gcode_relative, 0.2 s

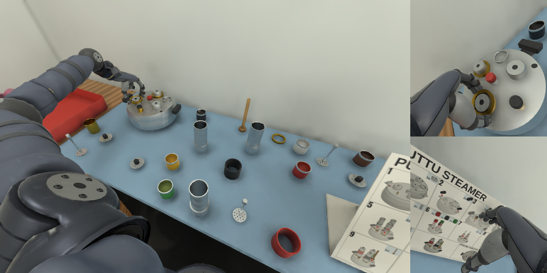R 450 -401 239, 0 0 -100, 100 0 0, 96, tips 15 -12 123, 21 106 124, 4 106 125, -13 107 122, -28 104 102. L 481 690 121, 1 -1 -100, -100 0 -1, 53, tips 15 -10 125, 23 -77 126, 6 -77 125, -10 -43 56, -22 -42 51. Base. Head 35 45. Camera 116 47 534, 58 41 -71, 57 -82 0

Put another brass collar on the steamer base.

T1 G91 G1 X0.1 Y0.3 Z0.0
T2 G91 G1 X-0.3 Y0.1 Z-10.2 A0.0 B0.0 C0.0 S37.9
